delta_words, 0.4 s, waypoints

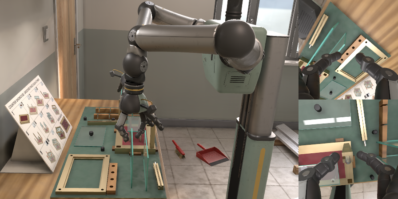R -106 497 1435, -28 96 4, -5 -6 100, 31, tips 0 -25 145, 23 103 129, 0 24 147, -23 101 131. L -33 438 937, 0 100 1, -79 0 -62, 26, tips 0 23 145, 23 -102 129, 0 -21 146, -23 -99 132. Base. Camera 656, 2 32 95, 100 -5 0

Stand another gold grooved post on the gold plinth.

R left 2 up 78 away 2 cw 9 close 1t500500500i500500500m500500500r500502498 L right 1t500500500i500500500m500499500r500496496 B500500500
